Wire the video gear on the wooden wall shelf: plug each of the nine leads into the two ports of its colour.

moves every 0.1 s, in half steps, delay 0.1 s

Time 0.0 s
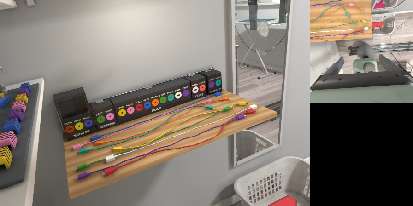C524 R583530445500600500592500540110e631502375

hold
B500504503
B500513510
B500525519
B501538528
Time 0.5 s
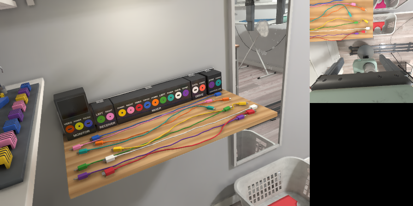C524 R579530443500600500591500542110e629502374

B502548535
B503556541
B506560545
B508561546
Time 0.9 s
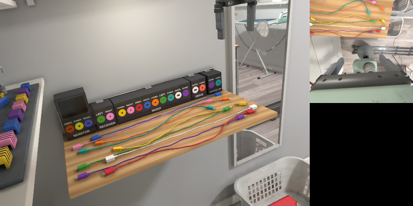C524 R549530427500600500585500552110e609502365

B509560545
B511555542
B512548537
B511540531
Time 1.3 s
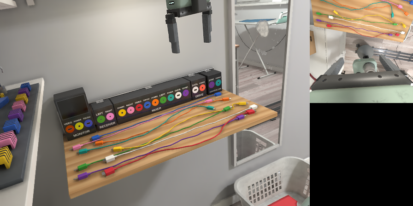C524 R514530407500600500578500563110e582502353

B508529523
B505516513
hold
hold
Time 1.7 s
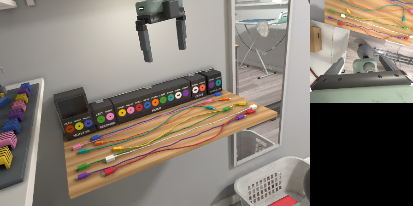C524 R500530397500600500574500567110e568502346

hold
hold
hold
hold
R500502500
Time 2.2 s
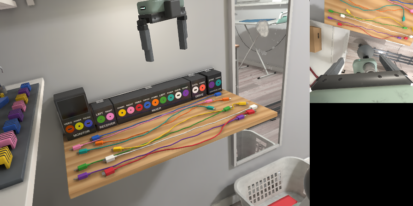C524 R501530398500600500574500567110e568502347

R500512500e500512500
R500524500e500526500
R500526500e498530501
R500518500e500520500
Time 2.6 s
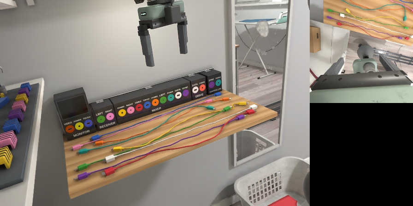C524 R500533398500600500574500567110e568505347

hold
hold
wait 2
E493500
E470502
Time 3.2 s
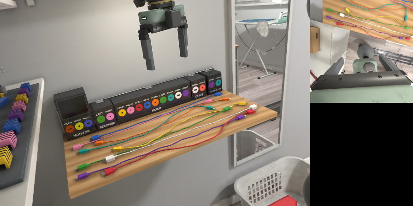C524 R500535398500600500574500567110e568507347

E438504
E410506
E398506
E406505
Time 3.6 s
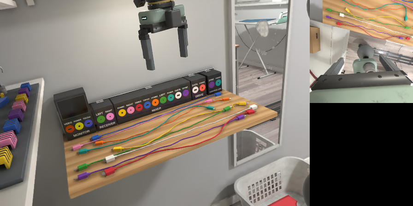C524 R500535398500600500574500567110e568507347

E434504
hold
hold
hold
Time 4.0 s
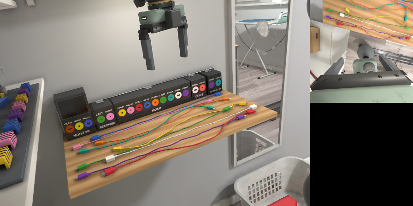C524 R500535398500600500574500567110e568507347

hold
hold
hold
R486514512503502503460
R469532526507504505460
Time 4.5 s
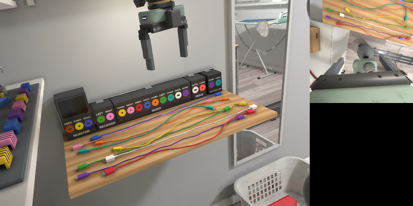C524 R500535398500600500574500567110e568507347

R453548539509506508460
R443558545511506509460
R439562550513508510500
R436564553515508511500
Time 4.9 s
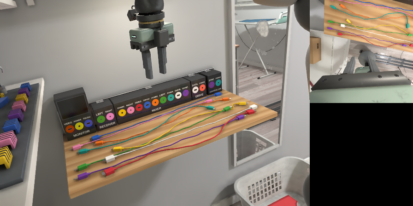C524 R489546407494600508577500564035e565508349

R437564551514508513500
R437566551514508513500
R436564553515508511500
R434564552515508511500
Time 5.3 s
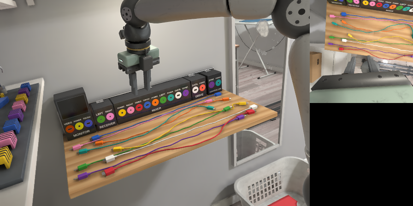C524 R475561418487597519581500559035e558509354

R434566552515508511500
R437564551515508511500
R437564551515508511500
R437564551516508509500
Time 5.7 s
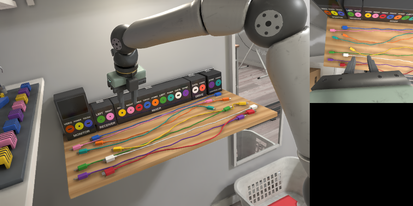C524 R461575430481594530584500554035e548513361

R437564551516508509500
R439562550516508509500
R449550541512506507500
R463536530510504507500
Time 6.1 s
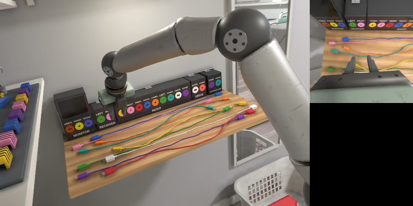C524 R448589440478589541587499548035e537519367

R480518515
R494506504
hold
hold
hold
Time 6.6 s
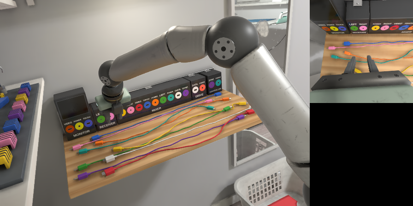C524 R444592443476587544588500547035e532522369

hold
hold
R502500501
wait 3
R489500504502492501500
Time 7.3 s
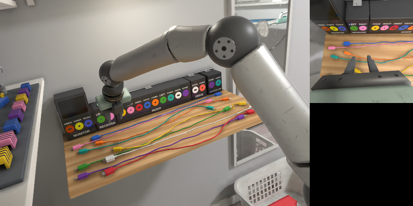C524 R445592443476587544588500547035e532522369

R481502509502482501500
R473506512502474501500
R465506515503468503500
R461508516503464503500
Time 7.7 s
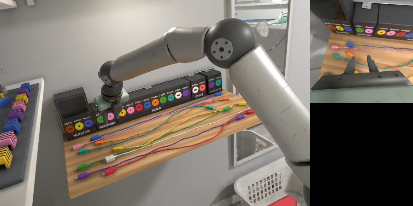C524 R440593445469586541580500560035e532523372

R462508516501462503500
R460510518501462503500
R460510518502462501500
R461510516500462500500
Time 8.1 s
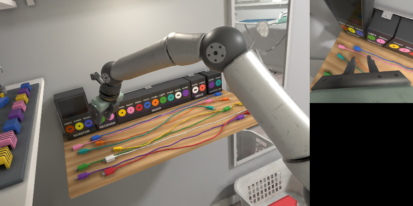C524 R431595449457585532559500580035e531528381

R463512515500462500500
R468516513499464502500
R475518509501464503500
R482520507501462503500
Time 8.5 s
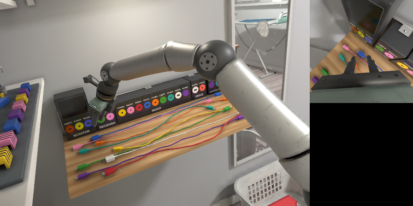C524 R423598452450585518534500594035e529536392

R485522504500462504500
R488524503501464507500
R488522502501464509500
R488522503500464511500
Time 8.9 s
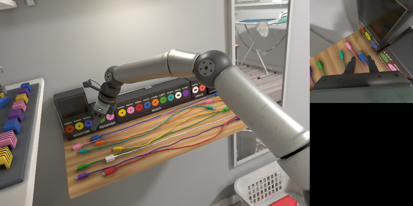C524 R420603453444582504507500600035e529544401

R489522504500466511500
R492518503499472508500
R495512502499480506500
R497506501500488504500
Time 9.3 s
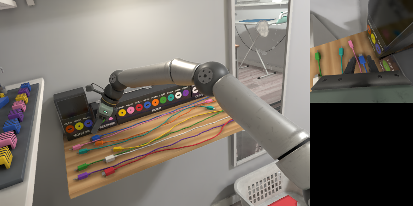C524 R418607454439578489483500599035e529554409

hold
hold
hold
hold
R499504497500494500504
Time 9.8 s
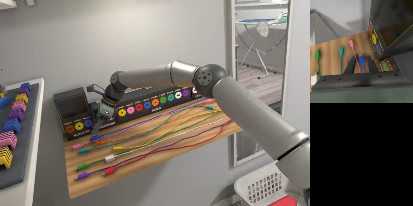C524 R418607454438578487480500598035e529556411

R500508496500486500500
R500512496500480500500
R501516494500478500500
R502522496500482500500
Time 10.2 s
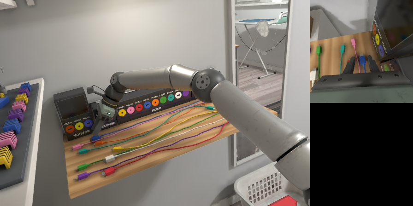C524 R418609453440578481469500595039e528560412

R502522496500488500500
R501518498
R500516500
R499510502
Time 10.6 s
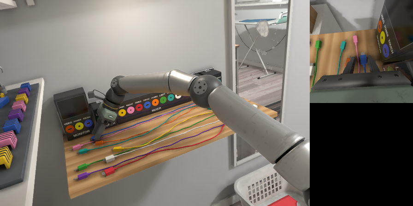C524 R418614452441577476462499592039e526565414

R500504500
hold
R502498501500500500461
hold
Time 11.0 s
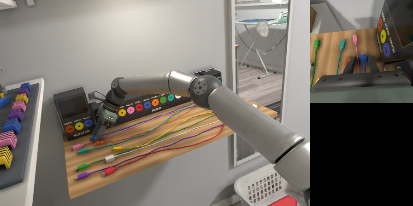C524 R418615452442578476462500592039e526565414

R500500500
hold
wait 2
R500490500
R500478500500502500500
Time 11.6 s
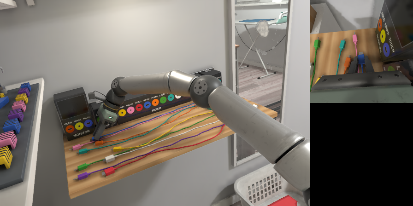C524 R418614452442578476462500592019e526565414

R501470498501508498500
R500468496500516496500
R500472496500526496500
R500478496502532494500
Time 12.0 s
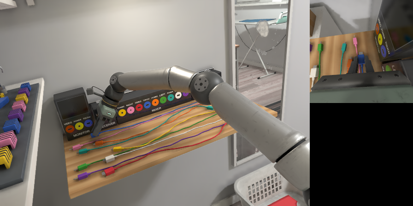C524 R418609452441578480468500595019e527561412

R502480494502536494500
R501480494501536494500
R502480494501536494500
R501482494501536494500
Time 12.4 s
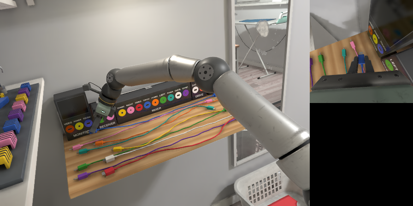C524 R418604451442581496493500600019e529549405

R503480493501536494500
R502482494499536493500
R501486492498536495500
R503490488499536497500
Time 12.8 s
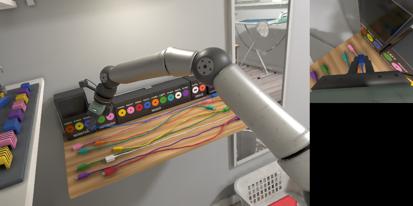C524 R419600449447584511521500598019e527541396

R506494485501536498500
R504498486501536498500
R503502488500536500500
R501506492500536500500
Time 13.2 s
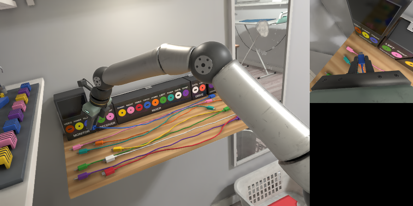C524 R420599447453585525547500588019e524535386

R498508499501536503500
R497510503503536503500
R496510505507536505500
R495510507507536505500
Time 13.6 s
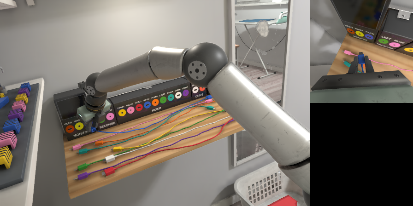C524 R420600446460584538569500572019e520534378

R495512507507536505500
R495512507508534506500
R493510510507530503500
R494506515506524502500
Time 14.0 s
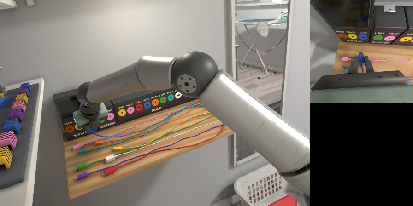C524 R419603447469580552586500551019e512537371

R493506517504516502500
R493502517502508501500
R495502511
hold
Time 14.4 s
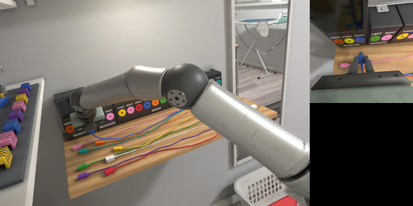C524 R417604451475578558592500539019e507542370

hold
hold
hold
R497500507
R493498517502502501500
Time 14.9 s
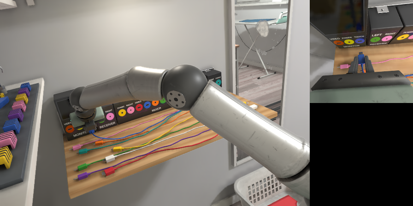C524 R417604451475578558592500539019e507543370

R489498526
R487496531502504501500
R487498531
R486498527
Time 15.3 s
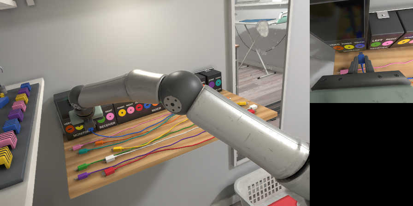C524 R415603457476577559593500537019e504547374

R490498524
R491500520
R494500515
R494500515
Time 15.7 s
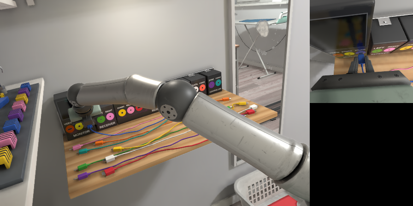C524 R412603461477577559593500537019e502554378

hold
R496500514503500503500
R497500512
hold
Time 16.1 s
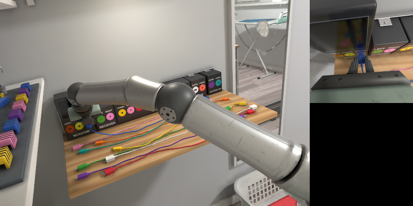C524 R412603462477578558593500537019e502555379

R497500512
R496500515
R494500519
R493502521506500502500
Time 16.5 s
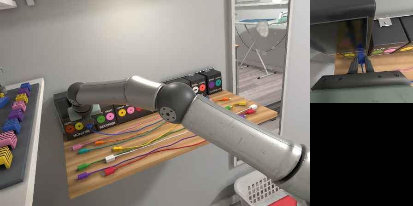C524 R412603462477578558593500537019e502555379

R492502523
R493504521507500503500
R494504519511500505500
R494506519
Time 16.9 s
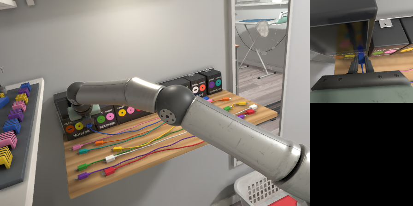C524 R411603463477578559593500537019e501557380

hold
hold
R495502511
R498498504506502502510
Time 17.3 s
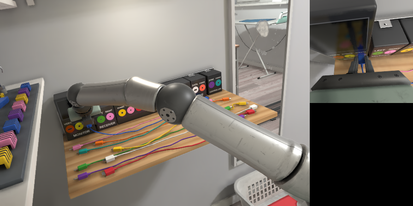C524 R411603463476576560593500537019e501555379

R499498502
hold
hold
R501498498
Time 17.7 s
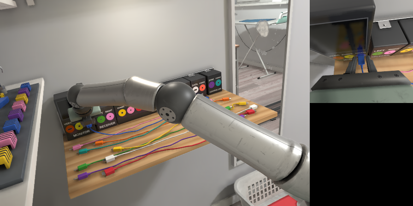C524 R411603463476575562593500536029e502554378

R503492493
R506486487
R518480479
R535480478498498499500
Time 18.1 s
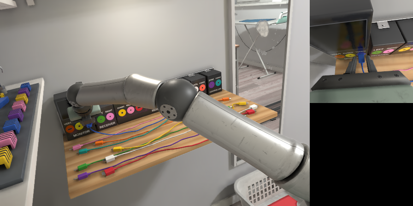C524 R412601461476574562593500536029e502552376

R558480486
R577486498498498499508
R590492513
R597496529496498498500
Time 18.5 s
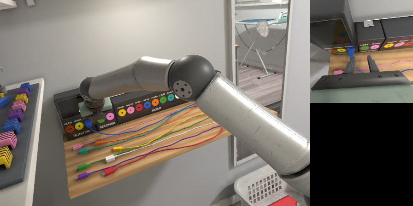C524 R426597459475575561592500538037e511538371

R597500537
R596500541496498498500
R596500539496498498500
R597500542
